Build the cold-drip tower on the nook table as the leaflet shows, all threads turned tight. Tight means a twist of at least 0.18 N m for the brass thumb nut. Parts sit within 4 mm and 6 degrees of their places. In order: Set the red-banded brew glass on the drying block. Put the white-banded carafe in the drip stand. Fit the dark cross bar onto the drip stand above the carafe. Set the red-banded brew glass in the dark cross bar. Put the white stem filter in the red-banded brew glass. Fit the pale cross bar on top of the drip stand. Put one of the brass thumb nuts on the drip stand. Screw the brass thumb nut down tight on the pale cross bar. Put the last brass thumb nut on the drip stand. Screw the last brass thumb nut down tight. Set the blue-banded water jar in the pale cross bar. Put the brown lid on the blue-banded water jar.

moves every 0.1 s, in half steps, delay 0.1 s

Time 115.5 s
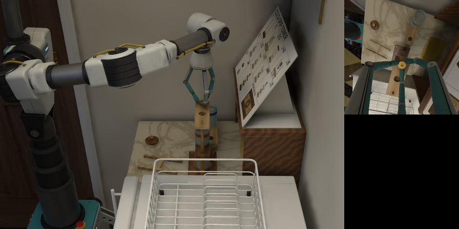C533 R522711604500600500591500459019t500486698i516507699m486509699e461639538

R498498502500648500500t500515495
R498496500500648500500e498488504
R498498500500648498500i478493492m519486491
R498498500500648498500
R496498500500648498500
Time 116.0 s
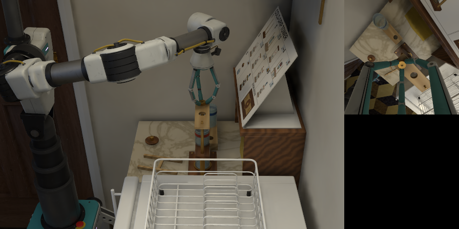C533 R522711604500600499513499401019t500485698i515507699m486509699e461636539

R496498500500648500500e498486506
R496498500500648500500
R496498500500648500500
R496498502500648498500
R494498502500648500500
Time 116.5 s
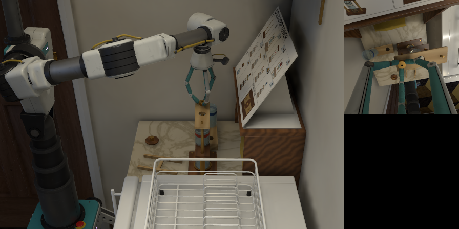C533 R522711604500600500422500438019t500485698i515508699m486508699e460632540

R494498502500648500500
R494498502500648500500e496482508
R494498502500648500500
R494498504500648500500
R496498504500646500500
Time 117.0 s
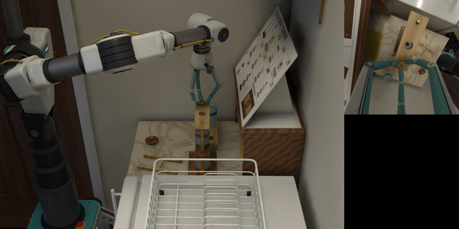C533 R522711603500600500406500535019t500485698i514508699m485507699e459629540

R496498504500646500500i481492493m521489492
R496498504500648500500e495478514
R496498504500648500500
R496498504500648500500
R498498504500648500500
